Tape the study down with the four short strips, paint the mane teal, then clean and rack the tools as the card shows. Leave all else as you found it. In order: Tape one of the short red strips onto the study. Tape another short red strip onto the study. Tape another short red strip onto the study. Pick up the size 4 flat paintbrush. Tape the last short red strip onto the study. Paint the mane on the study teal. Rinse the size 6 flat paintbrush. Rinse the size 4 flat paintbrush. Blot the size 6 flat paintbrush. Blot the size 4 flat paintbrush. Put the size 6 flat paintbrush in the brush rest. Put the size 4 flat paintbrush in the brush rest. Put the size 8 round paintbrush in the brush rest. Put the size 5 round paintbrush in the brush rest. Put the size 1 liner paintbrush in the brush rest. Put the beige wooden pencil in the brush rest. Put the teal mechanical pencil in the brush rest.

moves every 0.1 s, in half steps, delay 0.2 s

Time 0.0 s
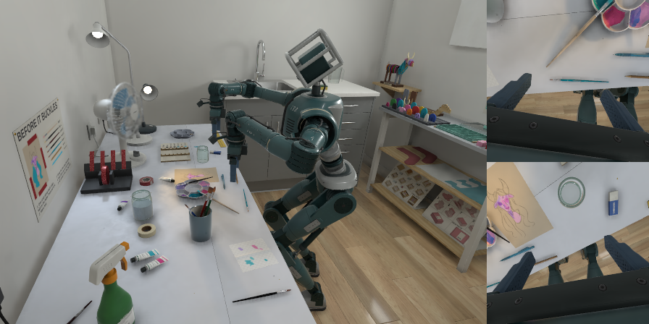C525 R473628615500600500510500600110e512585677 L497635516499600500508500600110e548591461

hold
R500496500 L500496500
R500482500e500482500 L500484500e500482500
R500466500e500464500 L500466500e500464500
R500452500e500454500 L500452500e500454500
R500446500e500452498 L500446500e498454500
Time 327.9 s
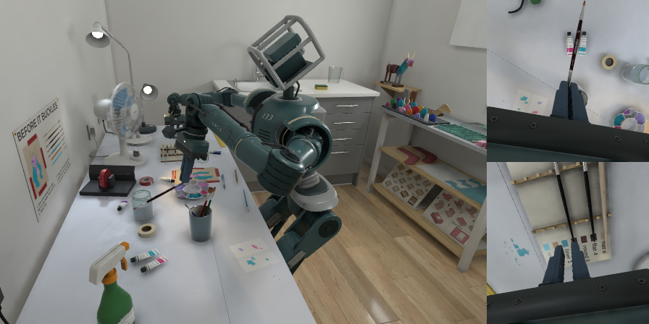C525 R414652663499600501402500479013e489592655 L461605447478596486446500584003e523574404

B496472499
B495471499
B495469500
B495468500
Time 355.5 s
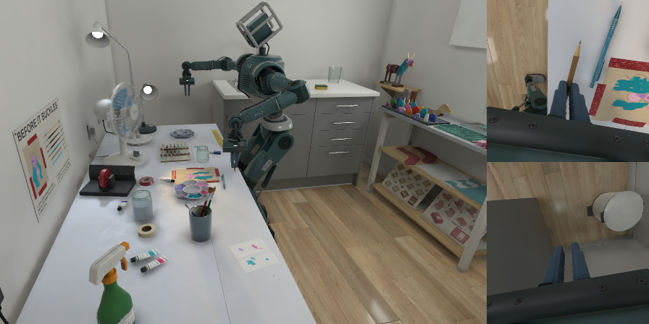C525 R403634846499600501402500479013e477574836 L494654581500600500400500491006e561568582

L429458567500496500500
L427466568500496500500
L424478572500496500500e408506490
L422486573500496500500e401502497
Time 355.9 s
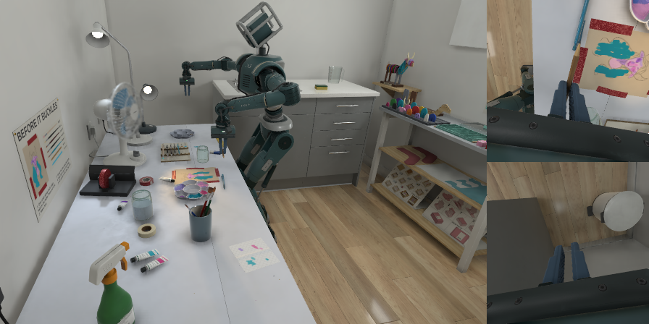C525 R403634846499600501402500479013e477574836 L478644595500600500401500487006e547570579

L422494573500496500500e393504505
L422500573500496500500
L420500575500496502500
L420504575500496502500
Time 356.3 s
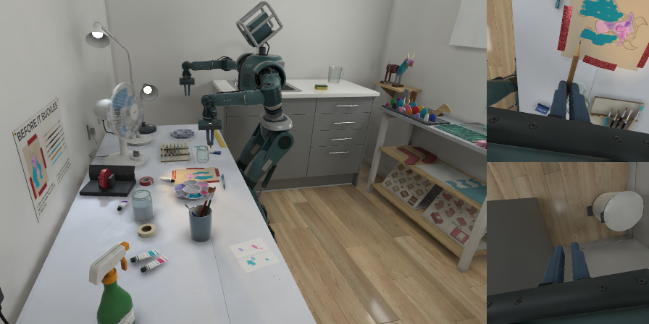C525 R403634846499600501402500479013e477574836 L462642611501600500401501484006e526572580

L420510575500496500500
L422516573500496500500
L422522573500496502500e406510550
L422526573500496502500
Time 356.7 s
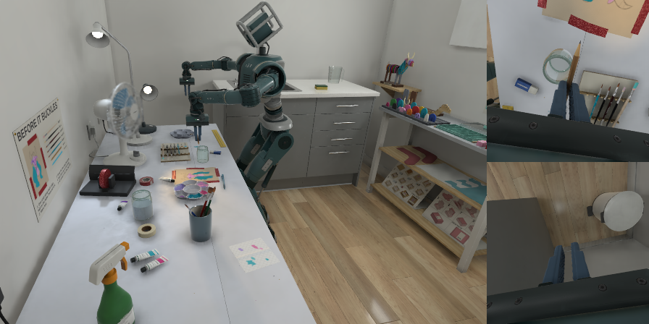C525 R403634846499600501402500479013e477574836 L445643627501600500402501481006e504575587

L422528573500496502500
L429528569502496500500
L456518543
L483506515500498502500
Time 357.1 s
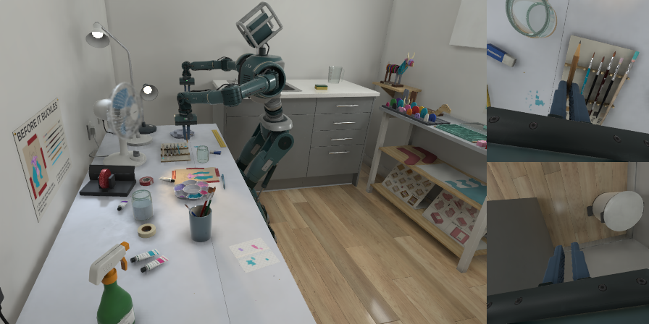C525 R403634846499600501402500479013e477574836 L428649642501600500402501478006e486578600

hold
hold
hold
hold
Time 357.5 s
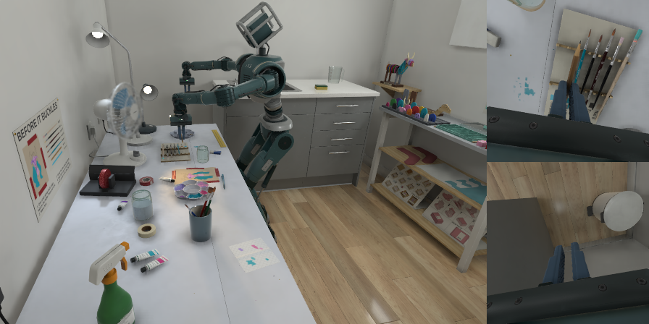C525 R403634846499600501402500479013e477574836 L424650646500600500403500477006e484579602

L500522498
L501546496500502500500
L501556496
L498550498502502500500
